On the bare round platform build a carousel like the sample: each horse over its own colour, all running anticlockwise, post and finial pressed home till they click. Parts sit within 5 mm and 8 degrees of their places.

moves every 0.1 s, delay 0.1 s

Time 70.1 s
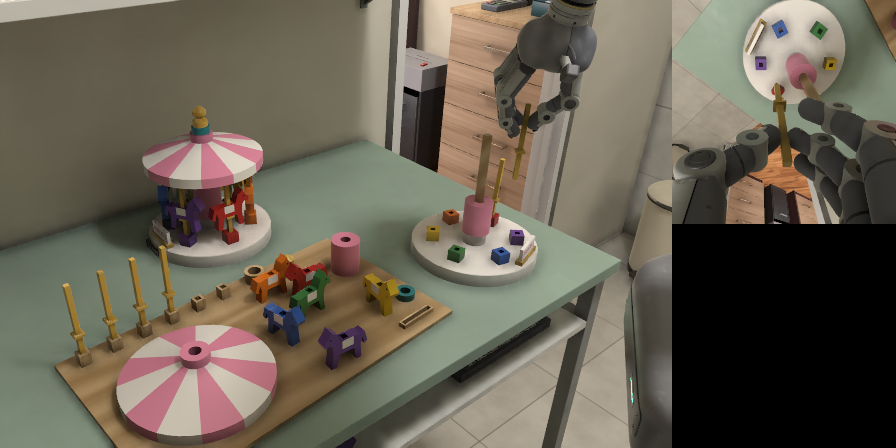C530 R579593497488596526401486506003t500486676i530522678m500512677r470522678e583473396

R505541501e493512525
R501531500e494510519
R499521500e498507513
R500514499e500504509
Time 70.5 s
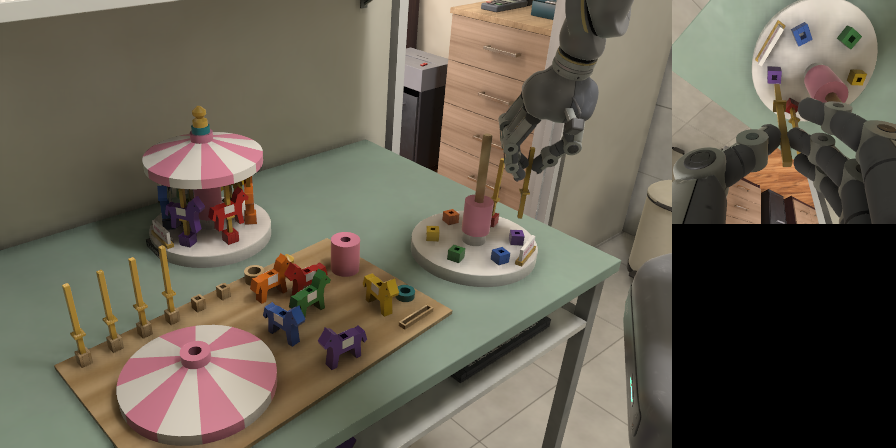C530 R583612498488596526401487505003t500486676i530521678m500512677r470522678e581478408

R500507499e500502505
Re500501502
R500500500
R500500500
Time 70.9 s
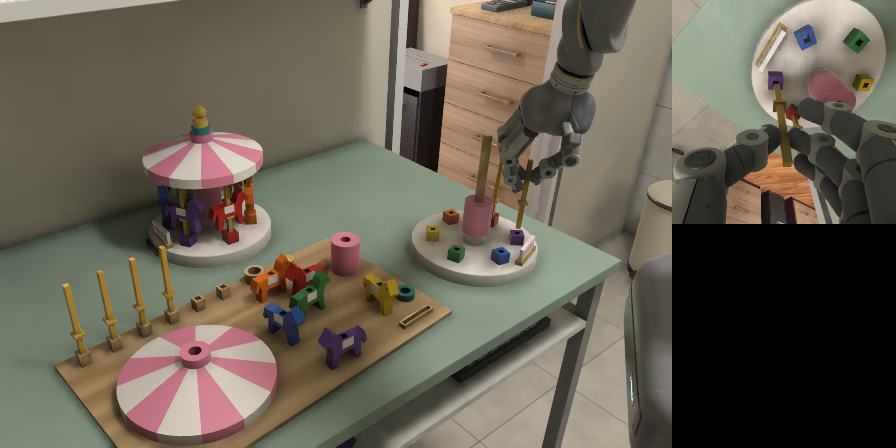C530 R583616498489596527401487505003t500486676i530521678m500512677r470522678e581479411

hold
R499502500
R499504500501501499500
R500506500501501498500
R500507500
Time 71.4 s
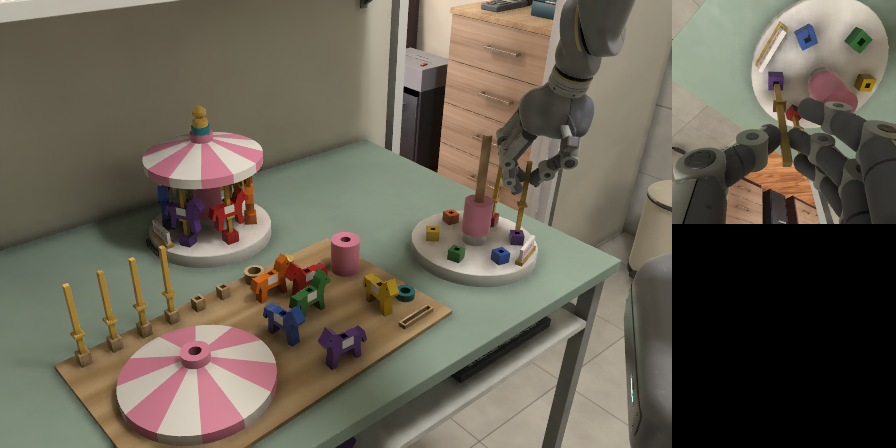C530 R583617498490596527401488505003t500486676i530521678m500512677r470522678e580480411

R500510500
R500512500
R500511500
R499508499
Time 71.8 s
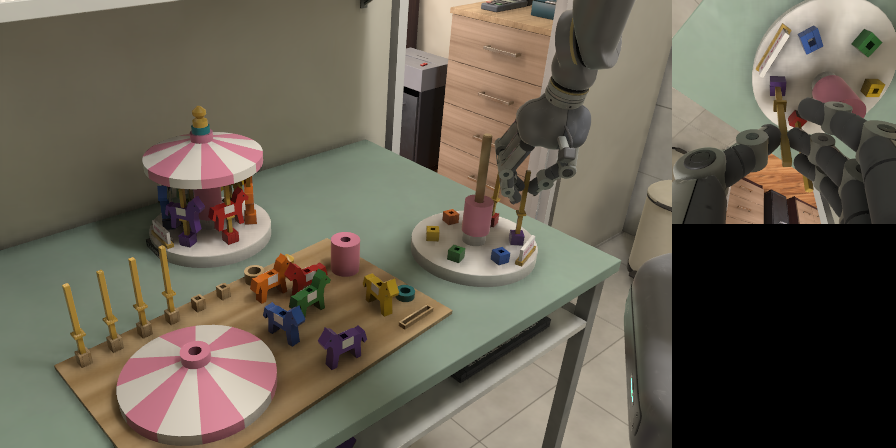C530 R583622498491596527401489506003t500486676i530521678m500512677r470522678e580481414

R500504499
hold
R500500500
hold
Rt500499500m500494498
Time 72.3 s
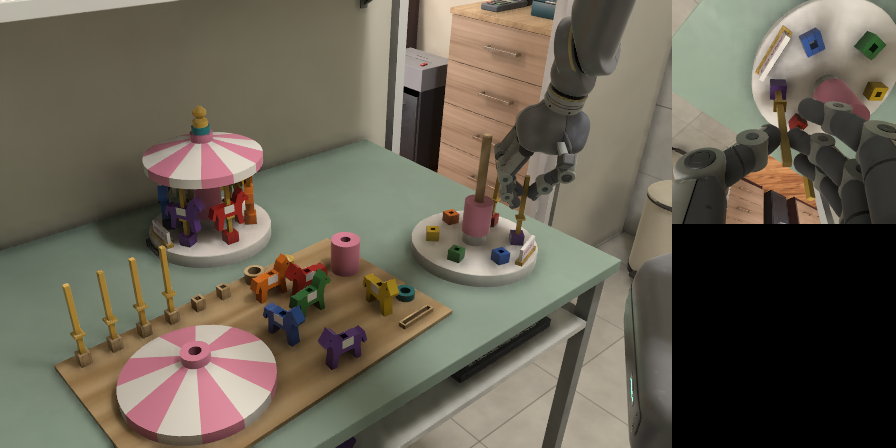C530 R583623498491596528401489505003t500486676i530521678m500512677r470522678e580482415

Rt500499500m500498499
Ri500501500m500501500r500501500
R500500500500499500500t500499500i500502500m500502500r500502500
Rt500498500i500504500m500504500r500504500
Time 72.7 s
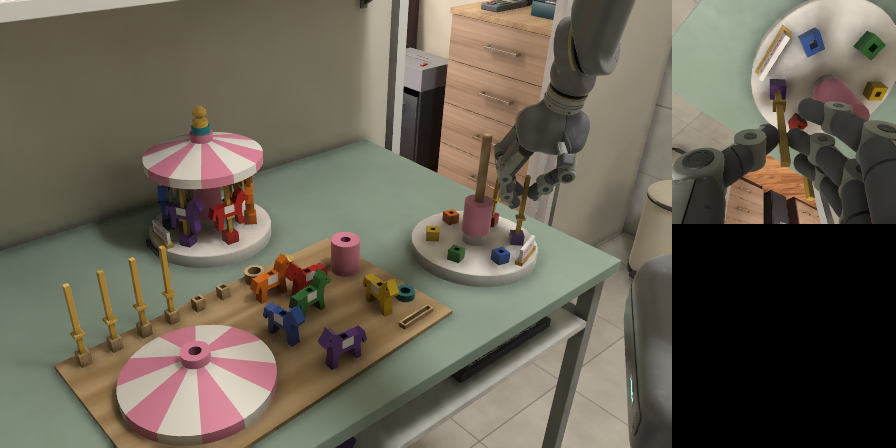C530 R583623498490596528401489505005t500483676i530522678m500512677r470522678e580482415

Rt500496500i500505500m500504500r500505500
Rt500493500i500503500m500506501r500503500
R500495500500501500500i500499500m500505501r500499500
R500487500i500496500m500504501r500495500
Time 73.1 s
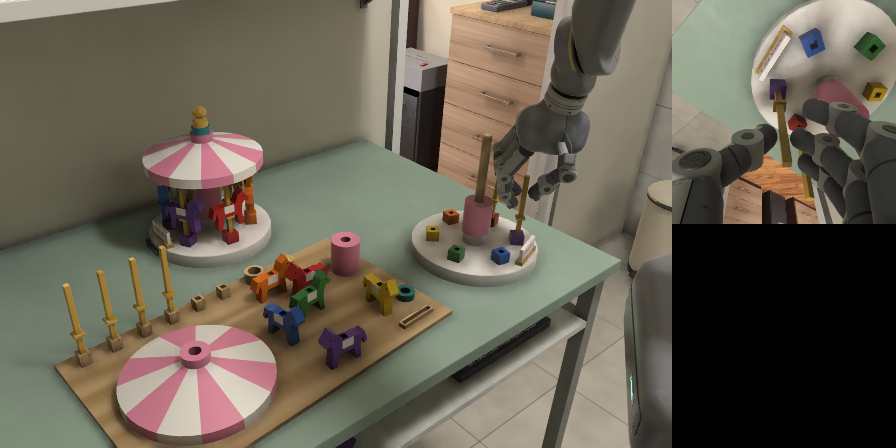C530 R583623498490596528401489505013t500480676i530526678m500517677r470527678e580482415

R500479500
R500474500
R500471500
R499469500
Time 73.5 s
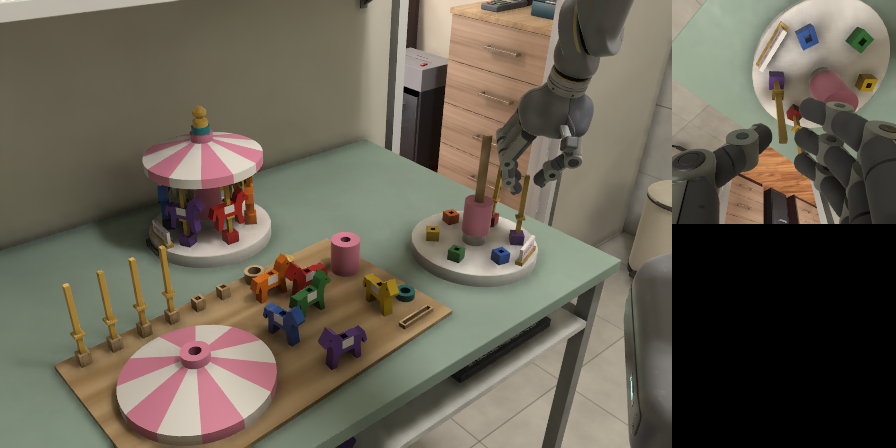C530 R583615498490596528401488505021t500476676i530522678m500521678r470522678e580479409

R497462499
R493454497
R482456493499501500500
R471464490499502500500
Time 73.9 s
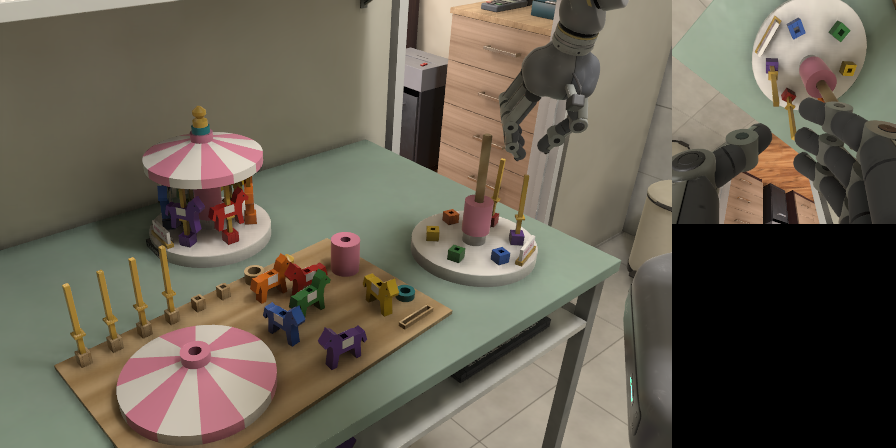C530 R581598497490596528401488505021t500476676i530522678m500521678r470522678e582473398

R457479485499503500500
R446493481499506500500
R440502479499508500500
R439508479499509500500e479503490
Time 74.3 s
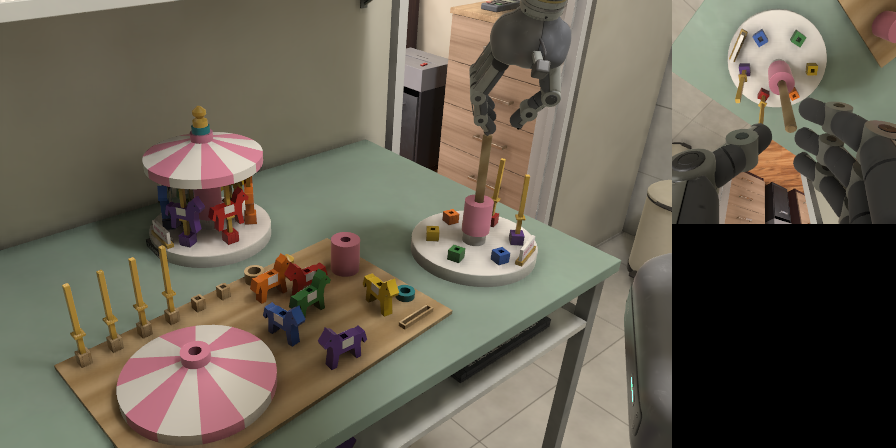C530 R563587491492596528401488511021t500476676i530522678m500521678r470522678e582470388

R441510479500510500500e474505492
R441510478500511500500e472506493
R441510478499512501500e469507494
R441510479499512501500
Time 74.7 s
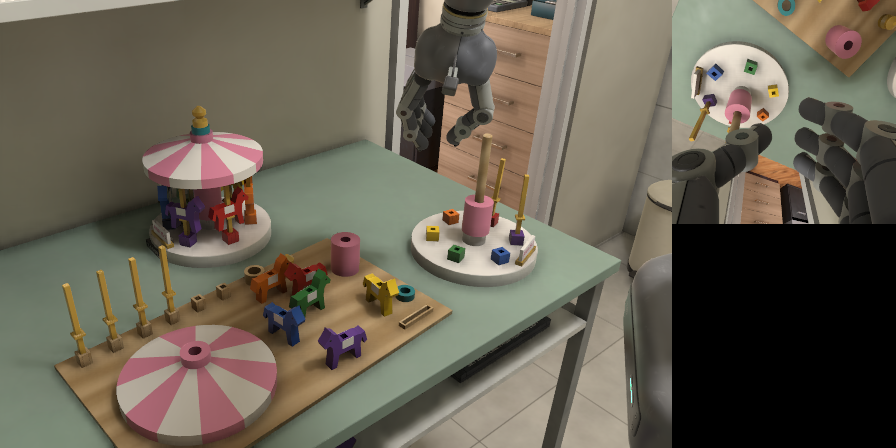C530 R537591481497596528404489526021t500476676i530522678m500521678r470522678e571472384

R440509479500512501500
R440508479500512501500
R441508478500512501500
R441508478500512501500
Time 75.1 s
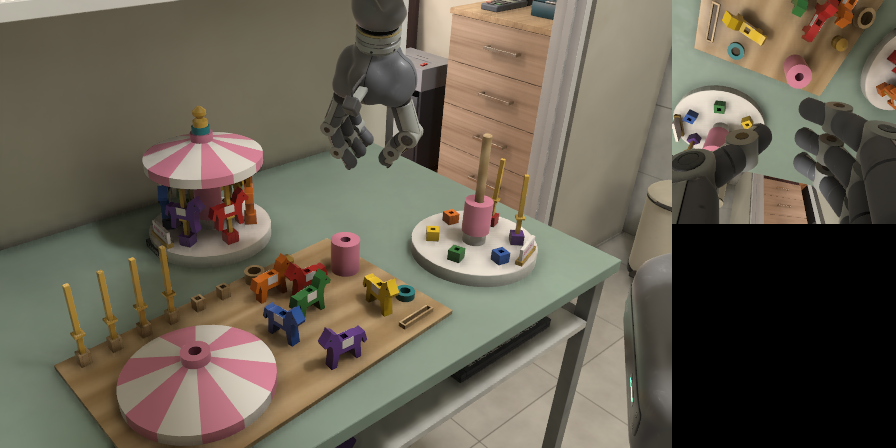C530 R510595471501596528411488544021t500476676i530522678m500521678r470522678e554478380

R441508479501512501500
R441508479501511501500
R441509479501510500500
R441509479501508500500e463532489
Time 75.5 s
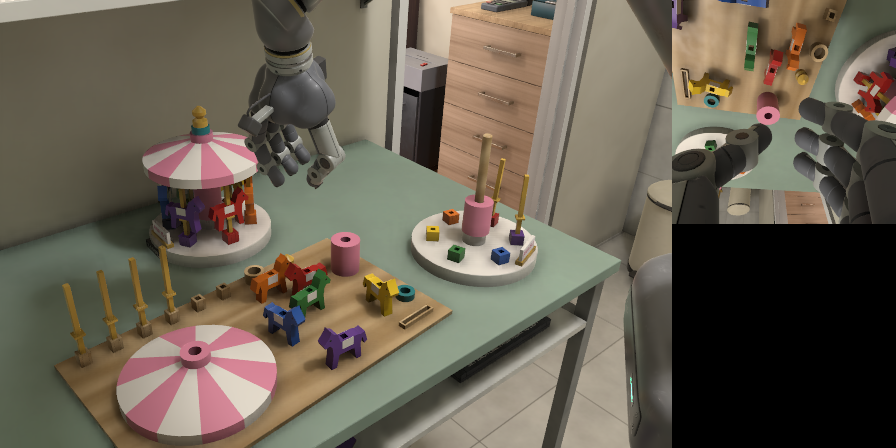C530 R484599462506596528421487560021t500476676i530522678m500521678r470522678e537488375

R441511479500507501500e466534491
R442513479500506501500
R447515481
R452515483
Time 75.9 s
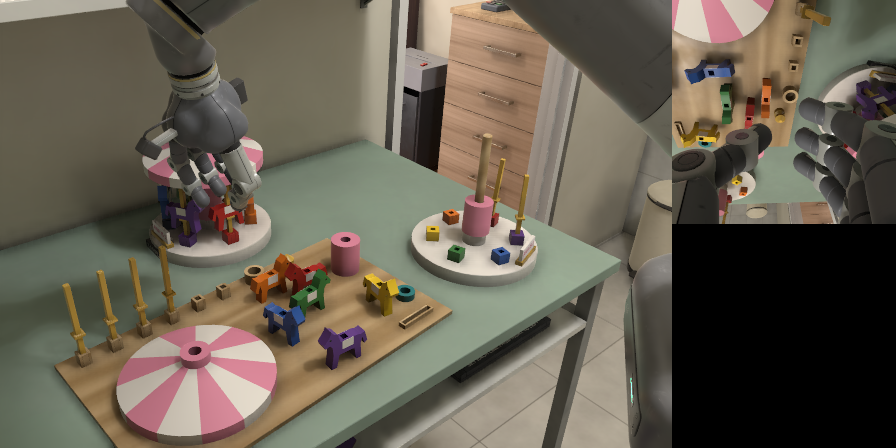C530 R458604452510596528429487569021t500476676i530522678m500521678r470522678e521504372

R462514486
R471513490
R481510495
R490507498
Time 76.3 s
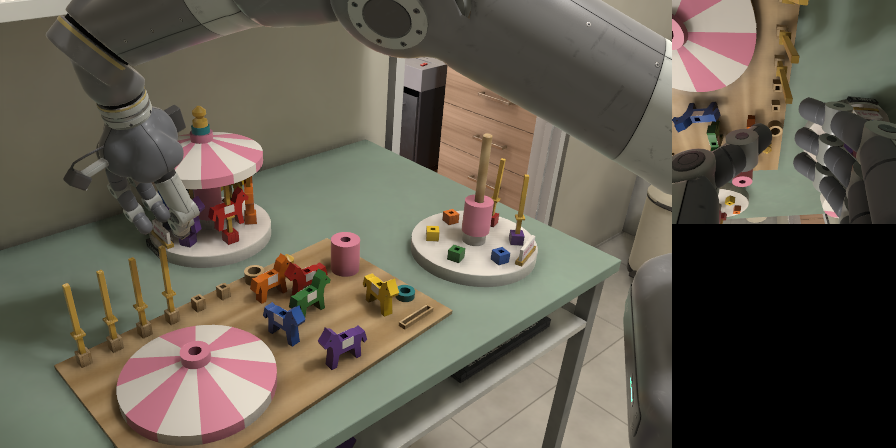C530 R440610445510596528429487569021t500476676i530522678m500521678r470522678e512518373

R496503499500500501500
hold
hold
R500500500
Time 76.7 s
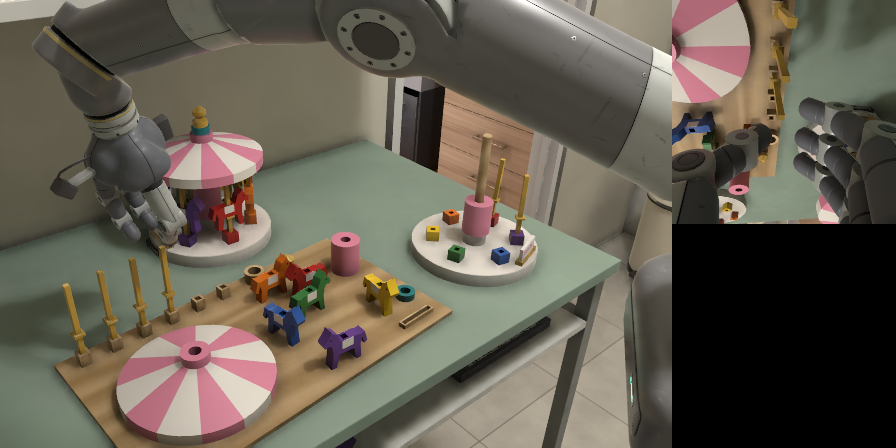C530 R437612444509596528429487569021t500476676i530522678m500521678r470522678e511521374

hold
R500505500
R500510500
R500518500
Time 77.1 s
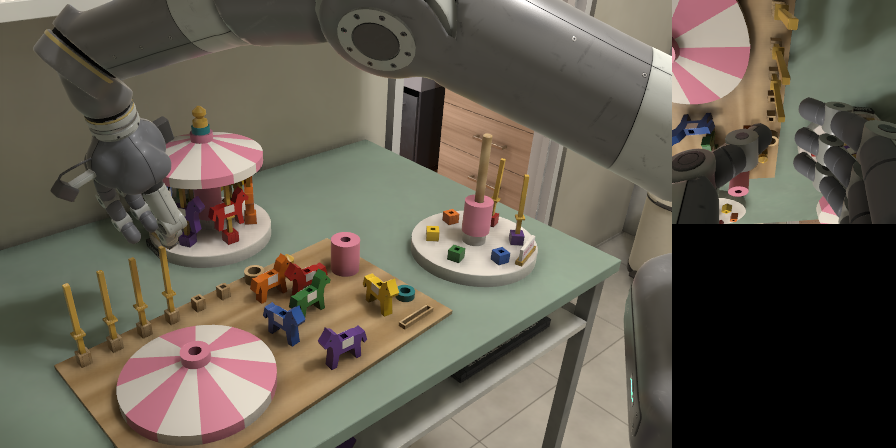C530 R437614444509596528429487569021t500476676i530522678m500521678r470522678e511521374

R500524500
R500524500
R500520500
R500515500
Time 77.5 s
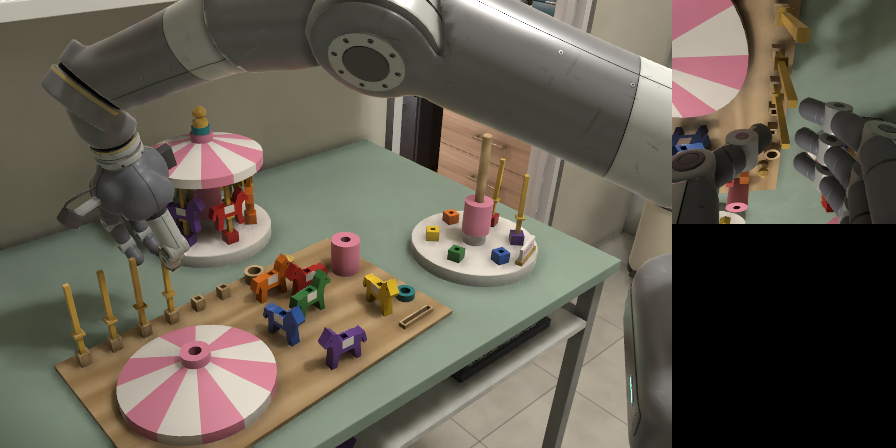C530 R437623444509596528429487569021t500476676i530522678m500521678r470522678e509525374

R501510500
R500504500
R500501500
hold
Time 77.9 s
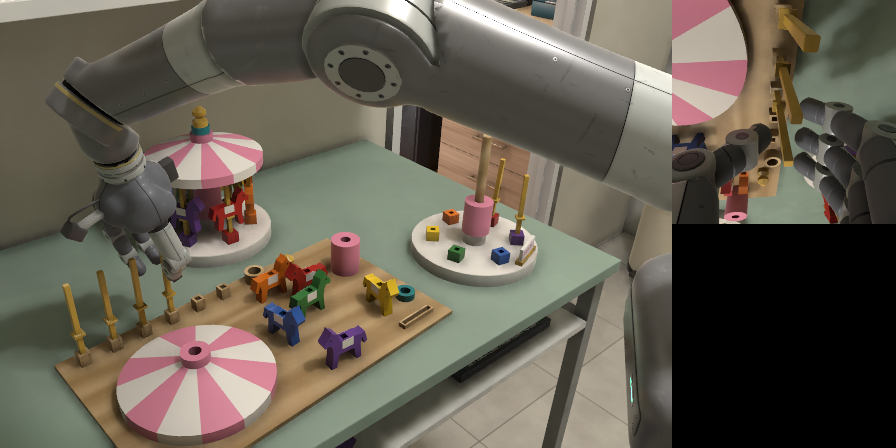C530 R437627444509596528429487569021t500476676i530522678m500521678r470522678e508527374

hold
Rt500508500m500493499
hold
Rt500508500m500493499
Rm500493498
Rm500493498
